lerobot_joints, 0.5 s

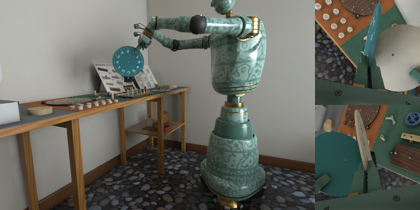R joints 92 24 -69 74 89 -82 -102, 686 -96 1114, 57 29 -77, 1 -94 -35, 3. L joints 95 16 -76 70 88 -79 -95, 683 35 1108, 57 -28 -77, 2 -93 35, 3. Torso joints 335. Base. Camera 693 1309 983, -11 -98 -17, -99 11 -2
{"right_j1.pos": 91.5, "right_j2.pos": 24.1, "right_j3.pos": -69.0, "right_j4.pos": 74.4, "right_j5.pos": 89.2, "right_j6.pos": -81.7, "right_j7.pos": -102.2, "right_grip.pos": 3, "left_j1.pos": 95.3, "left_j2.pos": 16.3, "left_j3.pos": -76.4, "left_j4.pos": 70.4, "left_j5.pos": 87.8, "left_j6.pos": -78.5, "left_j7.pos": -95.1, "left_grip.pos": 3, "t1.pos": 335.3, "forward.pos": 0.0, "left.pos": 0.0, "turn_left.pos": 0.0}

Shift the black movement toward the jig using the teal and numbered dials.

{"right_j1.pos": 91.1, "right_j2.pos": 24.6, "right_j3.pos": -68.5, "right_j4.pos": 74.9, "right_j5.pos": 89.8, "right_j6.pos": -80.9, "right_j7.pos": -102.9, "right_grip.pos": 0, "left_j1.pos": 94.9, "left_j2.pos": 16.7, "left_j3.pos": -75.9, "left_j4.pos": 71.0, "left_j5.pos": 87.6, "left_j6.pos": -77.3, "left_j7.pos": -95.4, "left_grip.pos": 0, "t1.pos": 335.4, "forward.pos": 0.6, "left.pos": -62.1, "turn_left.pos": -7.4}
